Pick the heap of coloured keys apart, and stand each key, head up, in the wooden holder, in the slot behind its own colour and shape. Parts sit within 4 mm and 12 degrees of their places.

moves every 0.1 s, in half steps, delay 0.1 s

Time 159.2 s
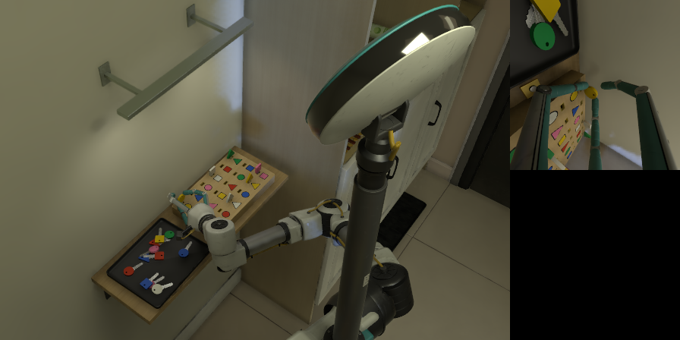C548 R456860546454543578502413549031t500478699i517510699m480512699e572851522

hold
hold
hold
hold
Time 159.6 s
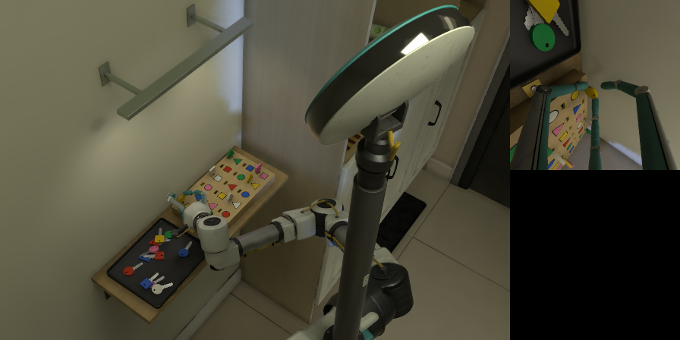C548 R456860546459546578500414551031t500478699i517510699m481512699e567850521

Rt500501500m501498500
Rt500501500m500500501
R501496496t500499500i501501500m499500500
Rt500498500i502501500m499501499
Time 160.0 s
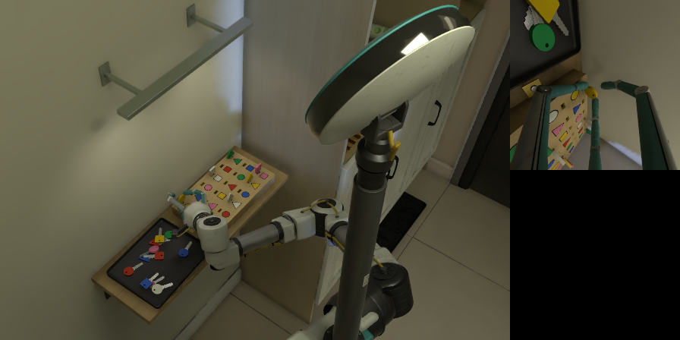C548 R456860546459546578500414551032t500478699i517510699m479513700e567850521

Rt500497500i503502500m498501499
Rt500497500i503502500m498501500
Rt500497500i504502500m498501500
hold
R498496496m499500500
